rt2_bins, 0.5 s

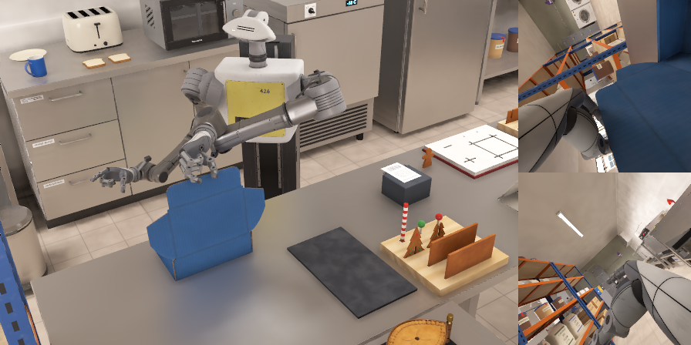R 259 -576 763, 99 14 3, 12 -93 34, 74, tips 9 -10 133, 17 112 134, 7 48 80, -11 44 71. L 760 12 1140, 74 64 -20, -66 75 -1, 15, tips 15 -29 135, 16 -73 135, 7 -47 80, -11 -44 71. Base. Camera 1983 459 1897, -84 -21 -50, -22 98 -4

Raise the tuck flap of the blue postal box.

0 127 128 128 128 128 128 73 128 128 128 128 128 128 128 128 128 128 128 128 107 111 111 141 114 128 218 128 128 127 128 127 128 128 128 128 128 128 128 128 128 128
